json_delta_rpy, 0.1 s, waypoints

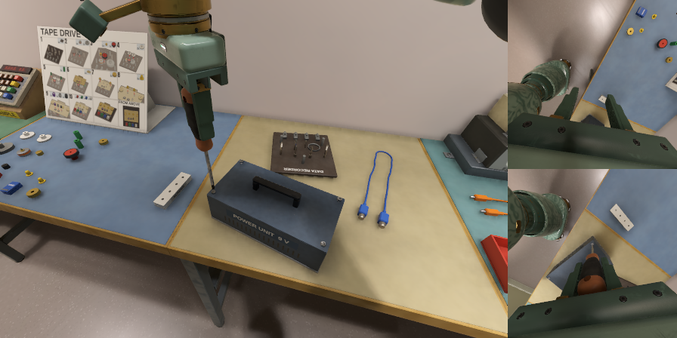R 485 80 1081, 1 0 -100, 82 57 1, 33. L 439 362 1123, -1 -1 -100, 100 0 -1, 50. Base. Head 0 43. Camera 205 0 1252, 73 0 -68, 0 -100 0

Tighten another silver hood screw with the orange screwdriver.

{"right": {"position": {"x": -0.9, "y": -1.5, "z": 0.4}, "rotation": {"roll": 0.0, "pitch": 0.1, "yaw": 45.1}, "grip": 0.00}, "left": {"position": {"x": 0.0, "y": -0.5, "z": 0.2}}, "head": {"pan": -0.6, "tilt": 0.2}}
